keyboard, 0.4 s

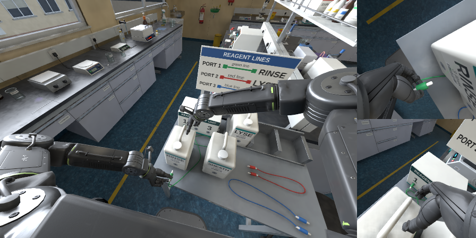R 51 483 363, -31 91 -28, 18 34 92, 66, tips 13 0 104, 20 79 106, 5 79 105, -8 34 56, -18 33 50. L -41 602 161, 93 36 -12, 36 -93 3, 9, tips 13 -29 104, 21 -51 106, 6 -50 105, -9 -37 47, -18 -35 42. Base. Camera 687, 0 75 66, 100 0 0

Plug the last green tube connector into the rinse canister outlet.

L> a1 f1 x9
